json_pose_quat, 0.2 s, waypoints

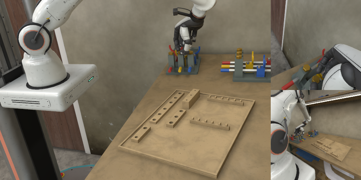R 500 409 97, -16 -11 -98, -53 85 -1, 14, tips 24 42 154, 25 92 156, 9 62 105, -14 57 93, -30 56 82. Base. Camera 798 -847 541, -36 83 -42, 93 34 -13
{"arm": {"position": [0.500, 0.409, 0.097], "rotation": [0.092, 0.276, -0.956, 0.031], "gripper": 0.014, "thumb": [0.024, 0.042, 0.154], "index": [0.025, 0.092, 0.156], "middle": [0.009, 0.062, 0.105], "ring": [-0.014, 0.057, 0.093], "little": [-0.030, 0.056, 0.082]}, "base": [0.000, 0.000, 0.000]}

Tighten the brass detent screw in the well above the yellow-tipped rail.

{"arm": {"rotation": [0.093, 0.435, -0.894, 0.053], "index": [0.024, 0.092, 0.156], "ring": [-0.014, 0.057, 0.094], "little": [-0.030, 0.056, 0.084]}}
